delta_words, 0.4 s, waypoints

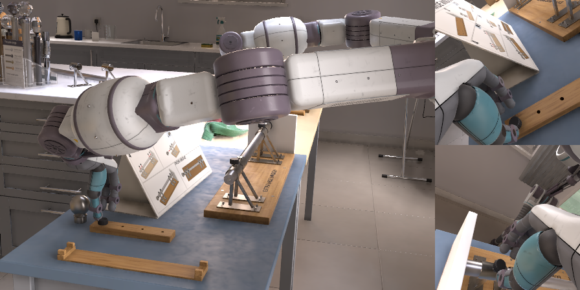R 173 365 1843, 5 100 -5, 85 -7 -52, 29, tips 21 33 153, 34 82 155, 9 83 155. L -257 485 1220, 1 100 6, -24 7 -97, 30, tips 22 -33 153, 34 -83 155, 9 -83 154. Base. Camera 533, 1 26 97, 100 -3 0

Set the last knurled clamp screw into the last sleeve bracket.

R right 1 down 2 away 2 tipaway 1 ccw 10 close 1t500500500i500500499m500500500 L up 1 tipaway 0 close 1t500500500i500500500m500500500 B500500500
